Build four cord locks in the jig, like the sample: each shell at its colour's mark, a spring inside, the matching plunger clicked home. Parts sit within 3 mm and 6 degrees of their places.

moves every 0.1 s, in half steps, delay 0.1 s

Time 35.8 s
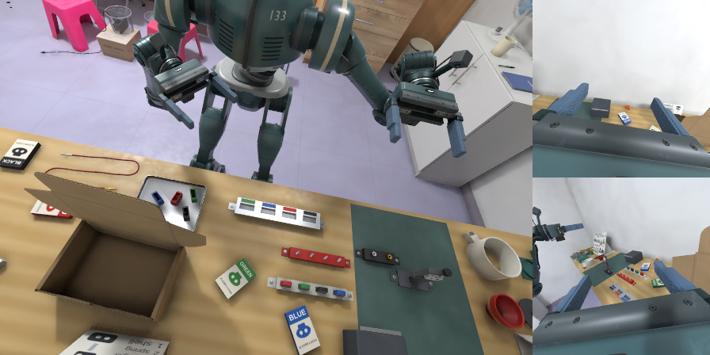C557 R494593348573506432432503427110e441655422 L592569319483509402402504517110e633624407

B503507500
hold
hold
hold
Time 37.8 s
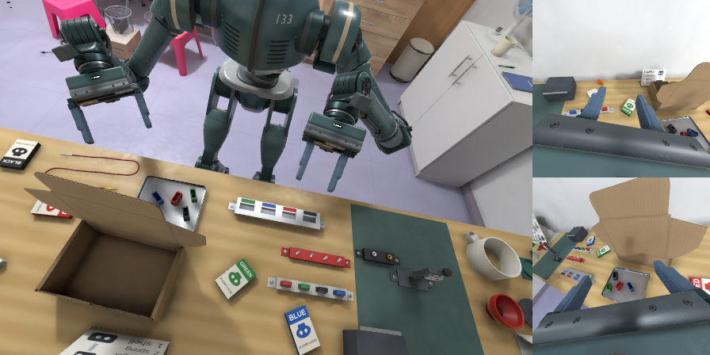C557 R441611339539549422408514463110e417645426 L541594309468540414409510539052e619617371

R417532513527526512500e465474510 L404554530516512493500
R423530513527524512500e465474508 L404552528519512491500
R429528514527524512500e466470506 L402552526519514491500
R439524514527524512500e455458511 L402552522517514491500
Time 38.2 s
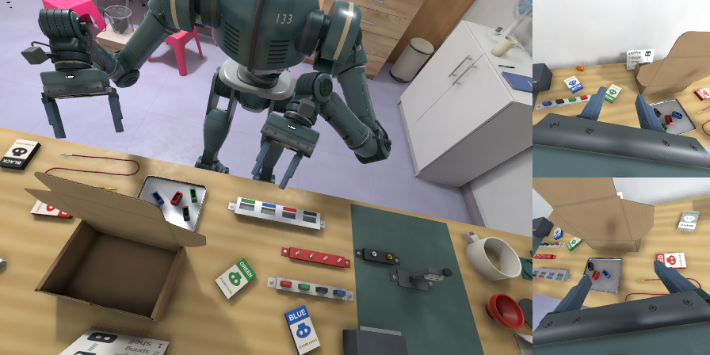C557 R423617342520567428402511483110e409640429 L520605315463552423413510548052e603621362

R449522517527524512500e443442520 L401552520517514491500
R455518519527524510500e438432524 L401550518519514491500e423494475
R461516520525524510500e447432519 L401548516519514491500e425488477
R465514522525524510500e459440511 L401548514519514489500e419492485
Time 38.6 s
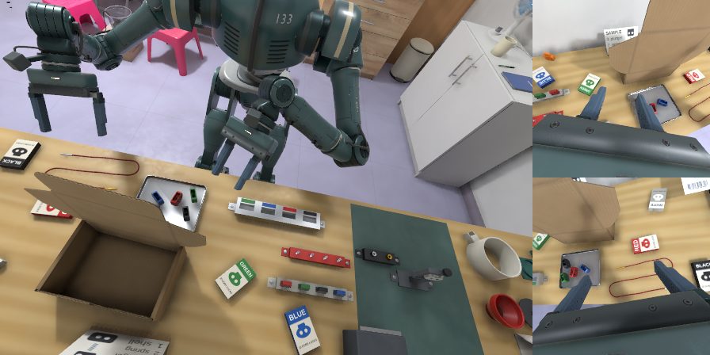C557 R413622346503581441400505502110e398629432 L499616319460564434419509558052e586622357

R475510516518516507500e476458504 L401548516519514489500
R490504507508506504500 L401546518519514491500
L401546518519514491500
R502500500500500500500 L399544518521514491500
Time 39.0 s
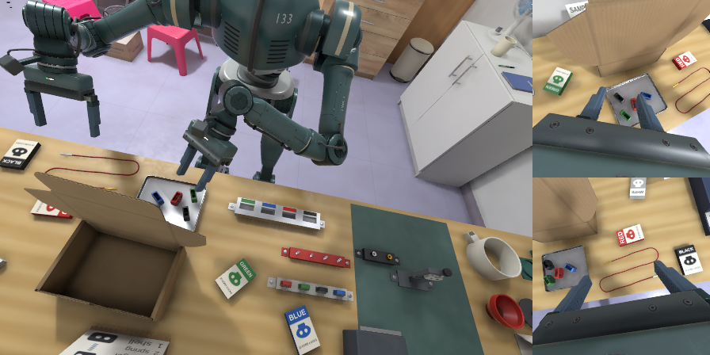C557 R408624348494586450401500512110e392620434 L478626322459575448426506567052e568621355

R500500500 L407548518521514491500
L419554519519514491500
L439560512514510493500
L462564506
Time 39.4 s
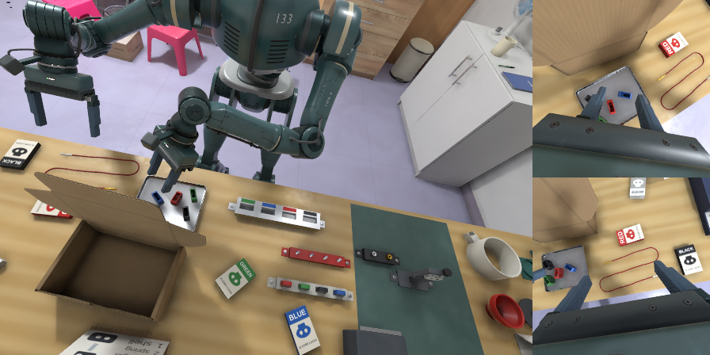C557 R408624348494586450401500513110e392620434 L459637326461585464433501574052e551618357

L480562503502502500500
L492552501
L498534500
hold
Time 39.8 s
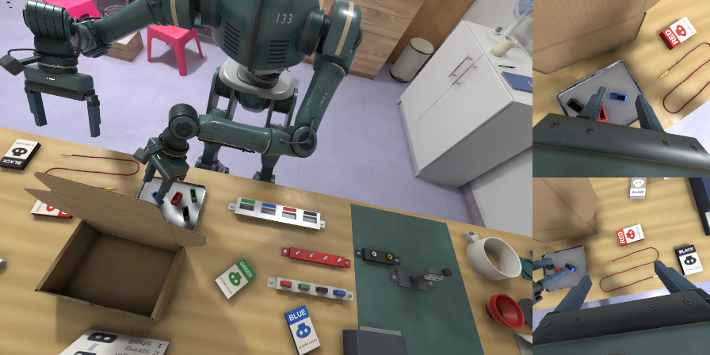C557 R408624348494586450401500512110e392620434 L455649327461586466434500575052e547621360

hold
hold
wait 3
L498512500
L498526498500498500500e504496496
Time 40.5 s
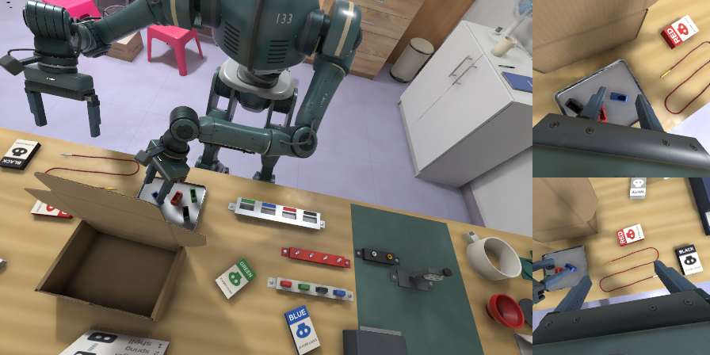C557 R408624348494586450401500512110e392620434 L455650327461585466434500575052e548622360

L496534498e504498496
L498530498500498500500
L498528500
L498524500
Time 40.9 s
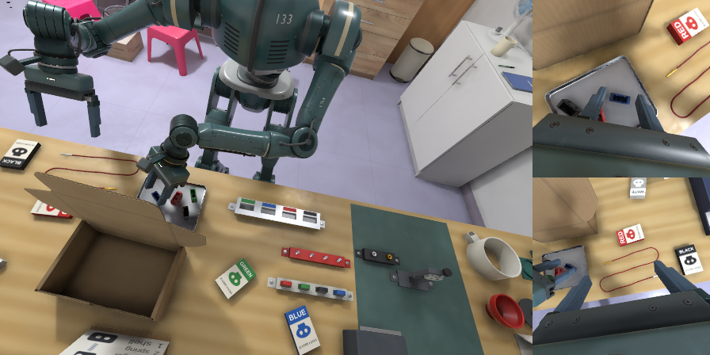C557 R408624348494586450401500512110e392621434 L455657327462586465433500574052e548622360

L500514502
hold
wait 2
L500500498500500500460
L500500498500500500460
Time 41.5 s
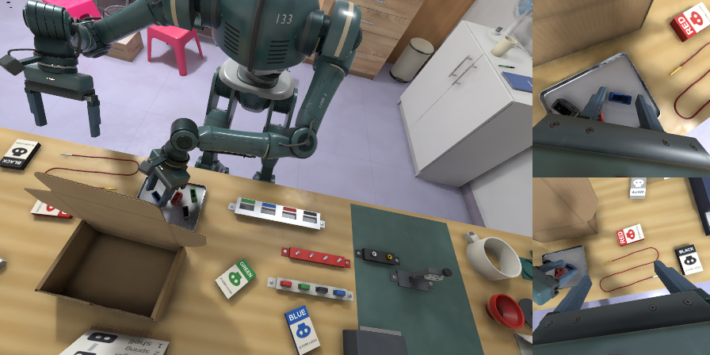C557 R408624348494586450401500512110e392621434 L454659327462586465433500574052e548624361

L500500500500500500460
L500500500500500500460
L500500500500500500490
L500500500500500500490
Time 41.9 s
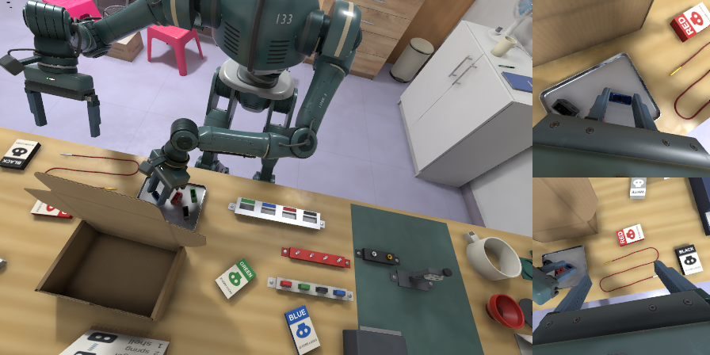C557 R408624348494586450401500512110e392621434 L455659327462586465433500574039e548624361

L500484500500500500490
L500458500
L500436500
L500432500
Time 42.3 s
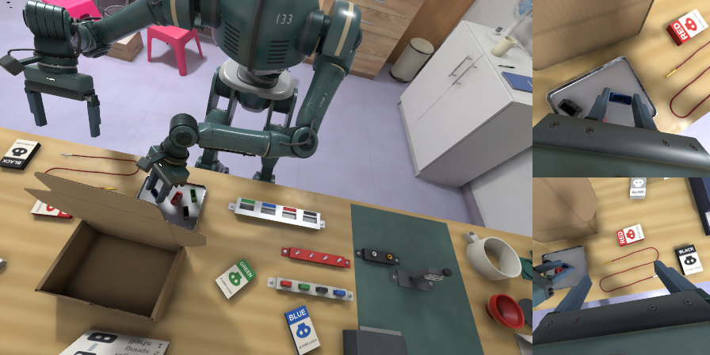C557 R408624348494586450401500512110e392621434 L455653327461585465433500574039e548622360

L498446500
L498472500
hold
hold
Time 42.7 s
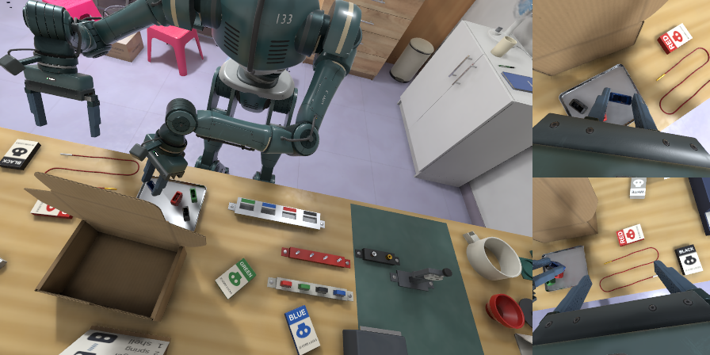C557 R408624348494586450401500512110e392621434 L454644327462586465433500574039e547617358

L520502499500494500500
L544500497500488500500
L574500495500480500500
L597500494500474500500
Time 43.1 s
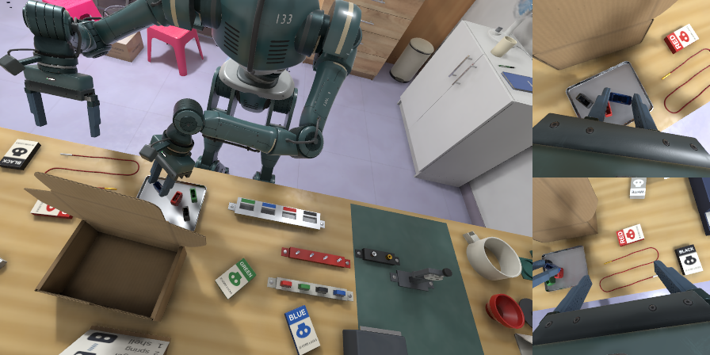C557 R408624348494586450401500512110e392621434 L460644326463585463429500570039e550618357

L611500495500470500500e580528501
L617498493500468500500e588514498
L619498493500468500500e593498494
L621500494500468500500e597484492
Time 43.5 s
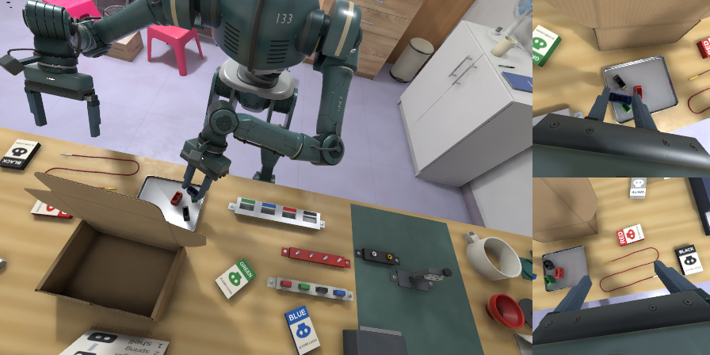C557 R408624348494586450401500512110e392620434 L484644325472585455415500553039e567623356

L621500494502468500500e596480498
L619500493502468498500e592486508
L619500493502468498500
L617504495500470500500
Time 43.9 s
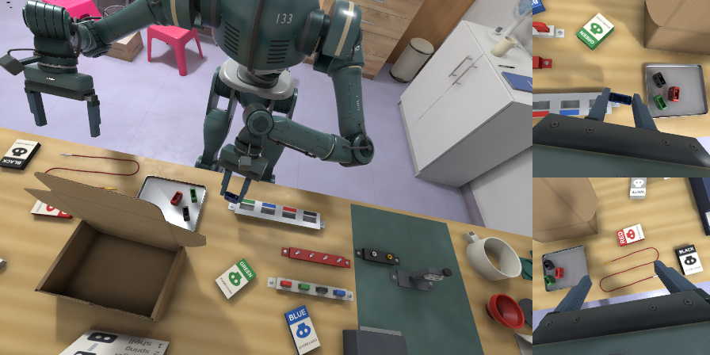C557 R408624348494586450401500512110e392620434 L509644324483585451405500533039e587620356

L611514495500472500500
L596526496500474500500
L568534496502482498500
L538532498
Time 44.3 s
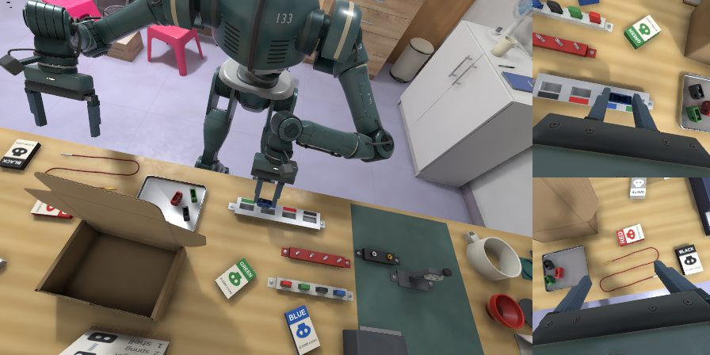C557 R408624348494586450401500512110e392620434 L531648323492585448401499514039e605620363

L516520499
L504508500
hold
L500500500
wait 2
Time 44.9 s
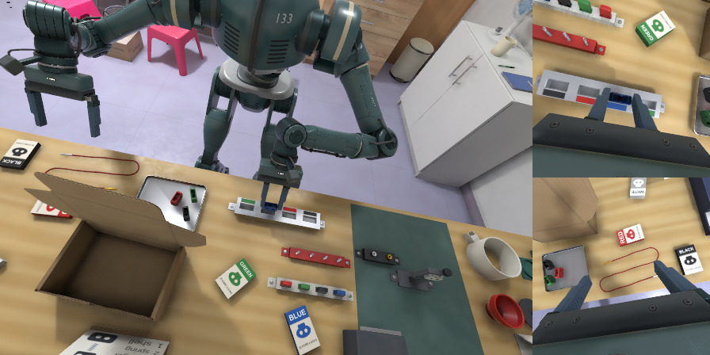C557 R408624348494586450401500512110e392620434 L534651323494586449401500512039e609621366

hold
L500512498
L498524498498502500500
L498530498
L500526500
L500522500
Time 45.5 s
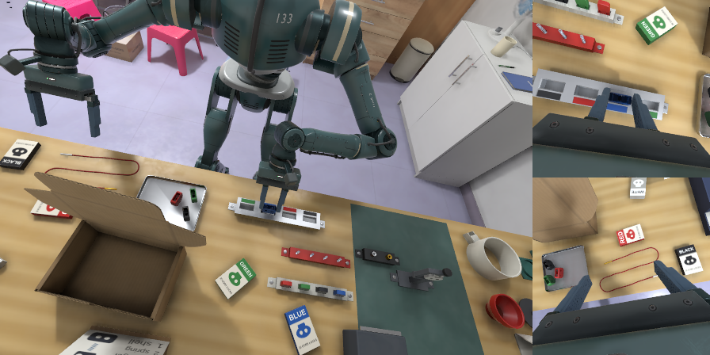C557 R408624348494586450401500512110e392620434 L534656322494585448401500513039e610623367

L500520500
hold
L500508502
hold
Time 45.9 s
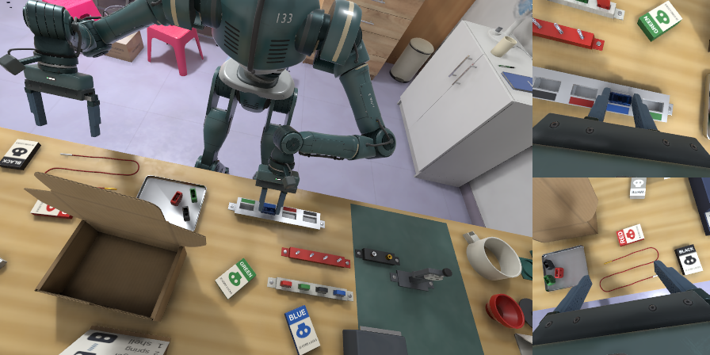C557 R408624349494586450401500512110e392620434 L534658322494585447401500513039e610623368

hold
L500500500500500500500
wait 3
L500500500500500500511
hold
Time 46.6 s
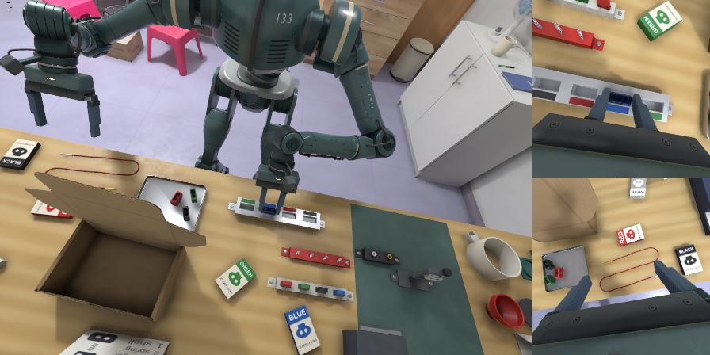C557 R408624348494586450401500512110e392620434 L534658322494585447401500513040e610623368

hold
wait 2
L500490500502500500500
L498478502502500500495
L484462503
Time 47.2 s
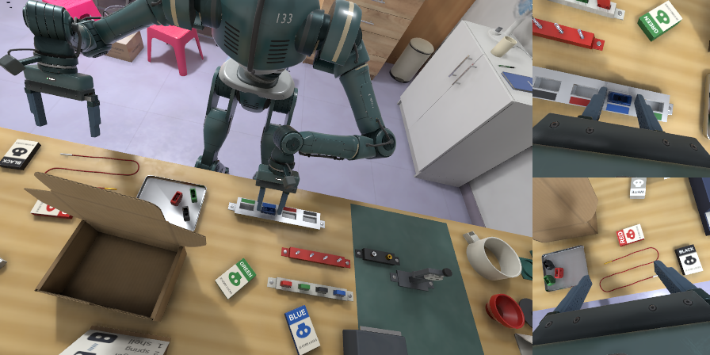C557 R408624348494586450401500512110e392620434 L534657322493585448401500513050e610623367

L466454504
L454460505500510500500
L453472507500522500500
R500500500 L453484507500530500500
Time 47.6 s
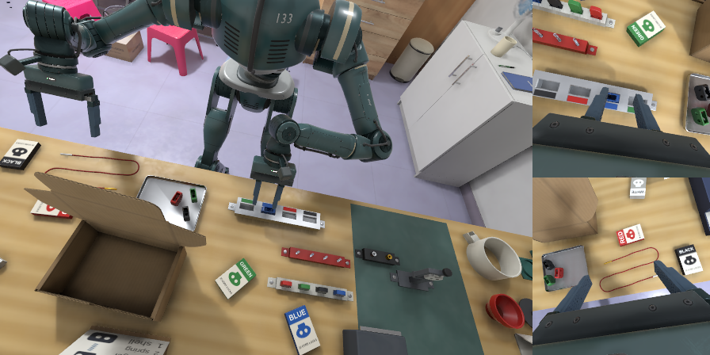C557 R408624348494586450401500512110e392620434 L527649323491585449402500518045e603621363

L449488507502534500500
L445492507502536498500
L443494508500538500500
L443498510500536500500
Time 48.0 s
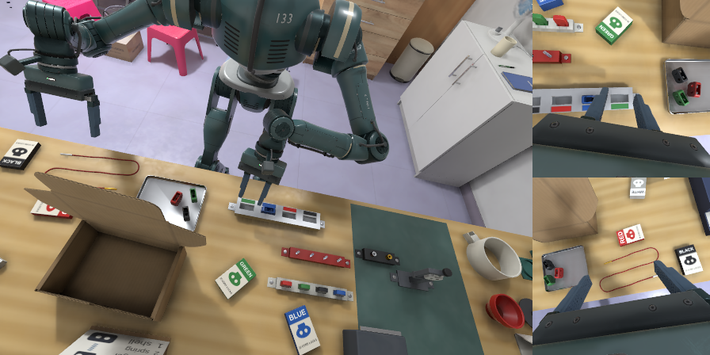C557 R408624348494586450401500512110e392620434 L517646325480586452408500538045e599620360

L445500509500536500500
L447502509502536500500
L447502509502538500500
L447498509500536500500
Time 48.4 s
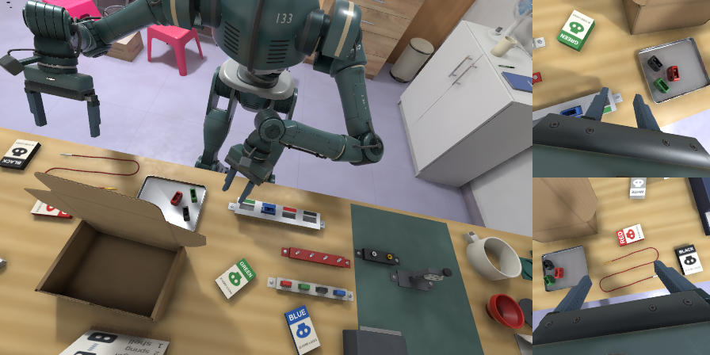C557 R408624348494586450401500512110e392620434 L505646327469586460421500562045e594619358

L447498509500536500500
L445502511500536500500
L443504510500536500500
L443506510500536498500
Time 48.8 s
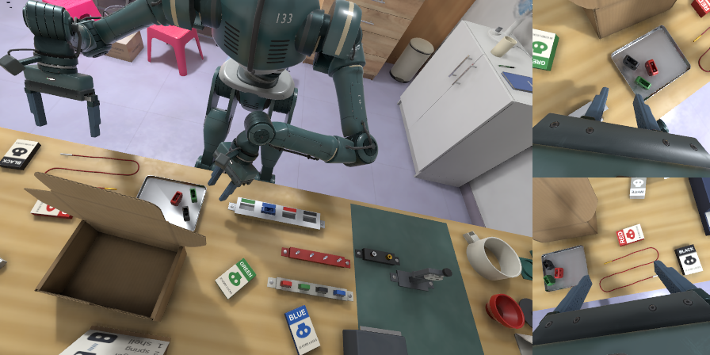C557 R408624348494586450401500512110e392620434 L494646328459586469441500580045e588618355

L449508511502536498500
L455512511502534500500
L461516510500530500500
L468522506500520500500
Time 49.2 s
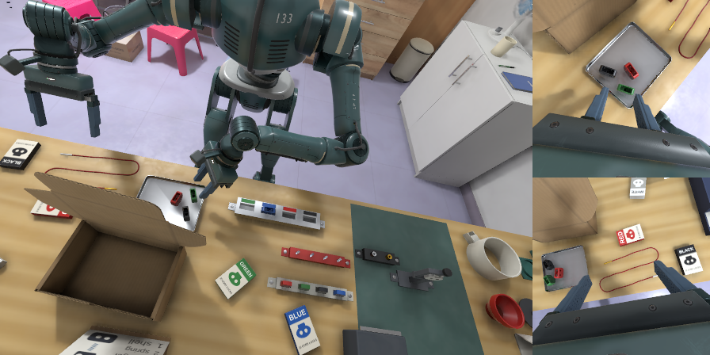C557 R408624348494586450401500512110e392620434 L483648331454587481463500593045e581617354

L474526504
L484520503
L494508502500500500500
L500500500
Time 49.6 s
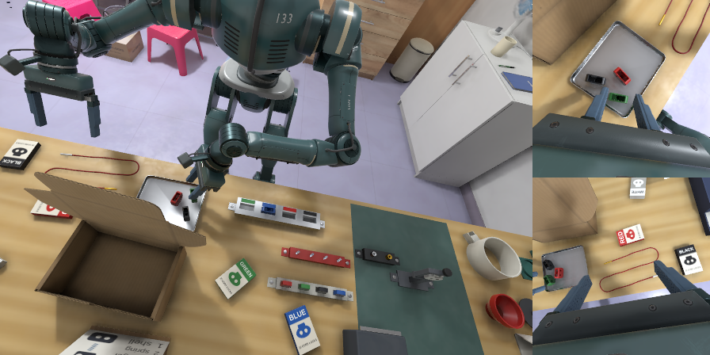C557 R408624348494586450401500512110e392620434 L477652332452587486472500596045e576619354

hold
hold
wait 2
L500516498
L502530496
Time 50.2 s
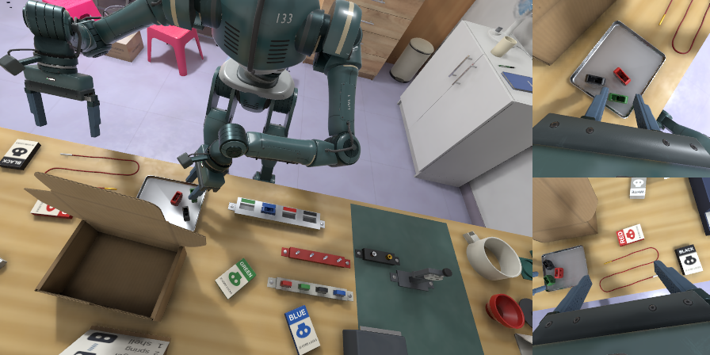C557 R408624348494586450401500512110e392620434 L477653332452587486472500596045e576619354

L502534498500498500500
L502528498
L500518500
hold
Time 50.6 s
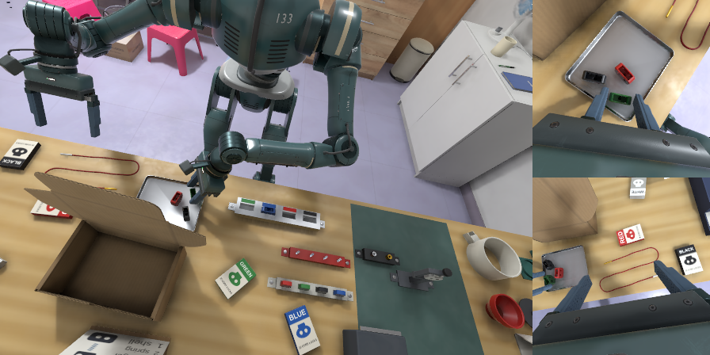C557 R408624348494586450401500512110e392620434 L478659331452587485471500596045e577621355

hold
L500500500500500500460
L500500500500500500460
L500500500500500500460
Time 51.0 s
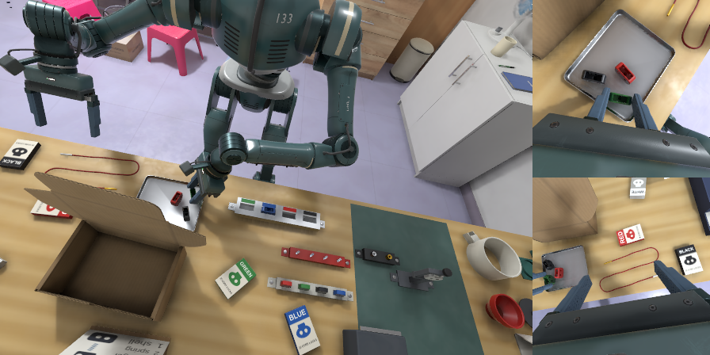C557 R408624348494586450401500512110e392620434 L478660331452587485471500596039e577622355

hold
L500496500
L500472500
L500446500
L500432500
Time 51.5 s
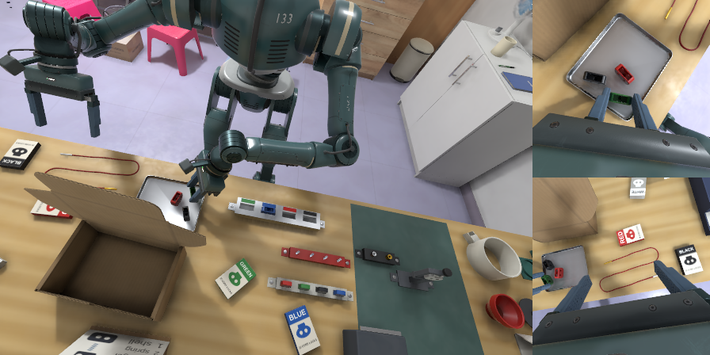C557 R408624348494586450401500512110e392620434 L478656331452587485471500596039e577621355

L500436500
L498460500
L500484500
hold
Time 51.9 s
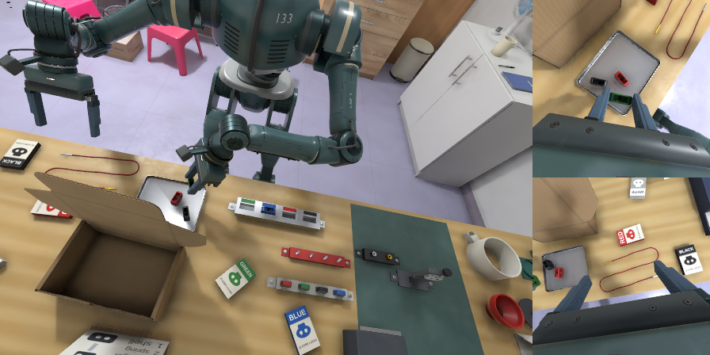C557 R408624348494586450401500512110e392620434 L477645331452587485471500596039e576615352

hold
L512500497500488500500
L527500492500474500500
L537500490500466502500
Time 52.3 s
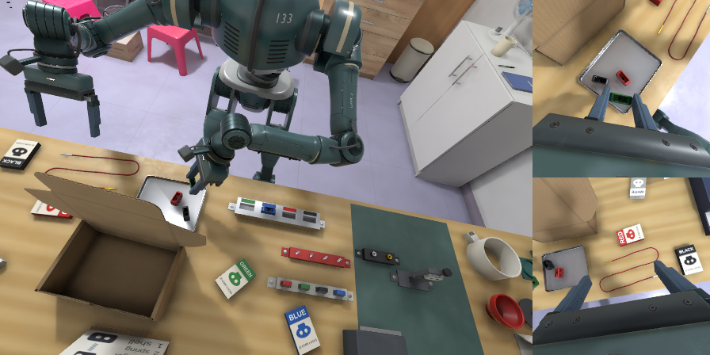C557 R408624348494586450401500512110e392620434 L479645331453587483466500594039e576615352

L543500491500464500500
L543500491500464500500
L543498491500462500500
L543498491500462500500
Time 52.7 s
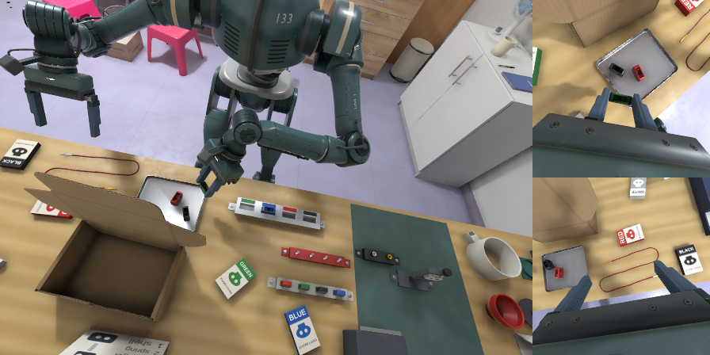C557 R408624348494586450401500512110e392620434 L488645329459586471442500582039e582617354

L543498491500462500500
L543500491500462500500
L543500491500462498500
L545500491500464498500
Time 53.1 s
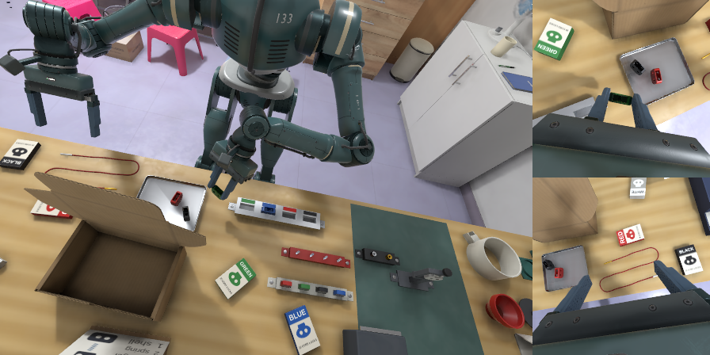C557 R408624348494586450401500512110e392620434 L497645327468586461422500562039e586618355

L547502491500464500500
L547504491500462500500
L543506493500462500500
L538510494500464500500e510496501
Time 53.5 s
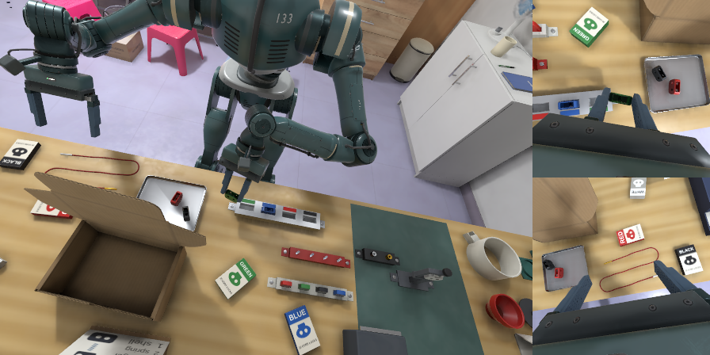C557 R408624348494586450401500512110e392620434 L508645325482587453407499536039e590620357

L536512494500464500500e512484495
L534516494500470498500e514478493
L530522496500478498500e518480495
L526530496
